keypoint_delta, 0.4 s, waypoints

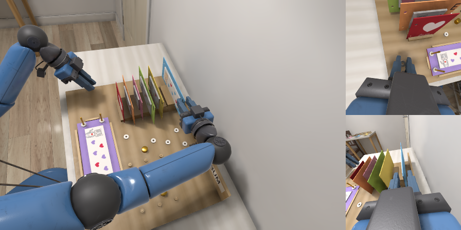R 118 550 433, -32 27 91, 94 -4 35, 24. L -223 608 521, 57 82 0, 0 0 -100, 16. Base. Camera 692, 12 82 56, 99 -14 0

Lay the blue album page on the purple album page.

R499501502522499509478501492 L500500500500500515500500483 B500500500
